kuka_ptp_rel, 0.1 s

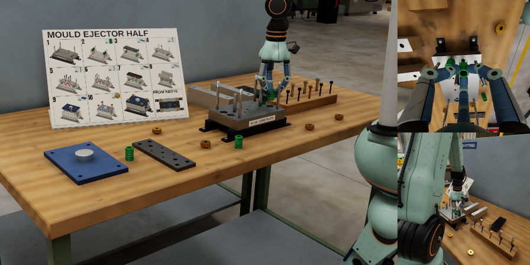R joints -34 14 124 -4 40 -111, 319 216 1016, -1 -1 -100, -84 54 1, 16, tips 0 -17 146, 14 7 146, -13 8 146. Torso joints 318. Base. Camera -606 1267 1380, 72 -60 -35, -63 -78 4

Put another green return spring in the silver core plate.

PTP_REL {A1 0.03, A2 0.15, A3 0.19, A4 -0.03, A5 -0.36, A6 0.01}
GRIP(1.5)
